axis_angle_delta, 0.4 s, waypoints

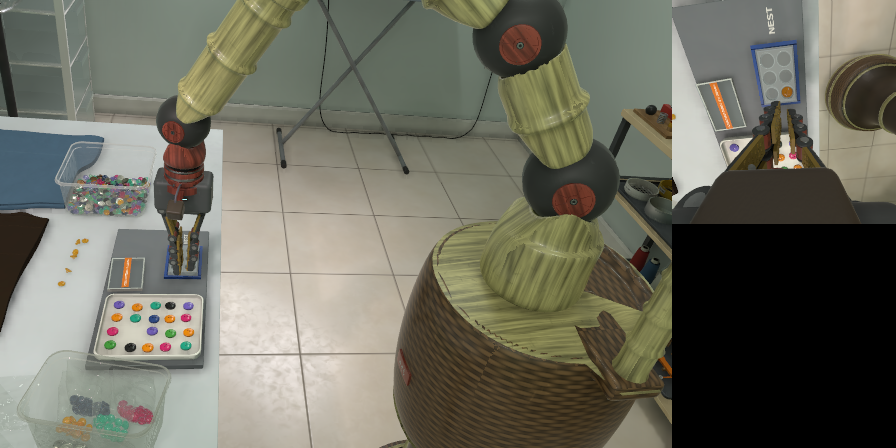R 562 -236 803, 0 0 -100, -99 12 0, 9. Base. Camera 559 649 1527, -24 -79 -57, -97 19 14

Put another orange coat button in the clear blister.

position: 5.1 15.0 -0.4; rotation: -0.03 0.00 -1.00 7.7; gripper: 1.3
base: 0.0 0.0 0.0
